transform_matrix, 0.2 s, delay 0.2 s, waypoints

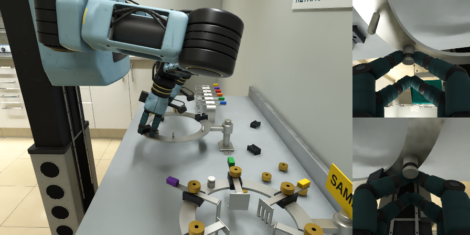R 176 -25 109, -36 1 -93, 0 -100 -1, 0, tips 18 -5 125, 19 3 127, -19 4 128, -19 -5 128. L 197 165 119, -54 16 -83, -26 -97 -1, 8, tips 19 8 129, 19 -16 131, -19 -5 126, -19 4 126. Base. Camera 289 -721 452, -2 92 -39, 100 2 0
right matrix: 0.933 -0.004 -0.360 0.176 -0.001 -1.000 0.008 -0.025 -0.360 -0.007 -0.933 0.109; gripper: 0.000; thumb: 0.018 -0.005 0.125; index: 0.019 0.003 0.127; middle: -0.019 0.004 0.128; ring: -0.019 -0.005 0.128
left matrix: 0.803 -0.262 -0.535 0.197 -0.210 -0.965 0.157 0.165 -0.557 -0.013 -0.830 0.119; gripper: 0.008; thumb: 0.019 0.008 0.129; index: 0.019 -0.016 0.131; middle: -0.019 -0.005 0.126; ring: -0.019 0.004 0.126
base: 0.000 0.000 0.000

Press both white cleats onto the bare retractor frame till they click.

right matrix: 0.935 -0.009 -0.355 0.180 -0.007 -1.000 0.009 -0.026 -0.355 -0.006 -0.935 0.108; gripper: 0.029; thumb: 0.018 -0.028 0.131; index: 0.019 0.027 0.132; middle: -0.019 0.027 0.131; ring: -0.019 -0.028 0.131
left matrix: 0.803 -0.257 -0.538 0.198 -0.212 -0.967 0.145 0.165 -0.557 -0.002 -0.830 0.118; gripper: 0.014; thumb: 0.019 0.012 0.129; index: 0.019 -0.020 0.131; middle: -0.019 -0.017 0.127; ring: -0.019 0.016 0.127
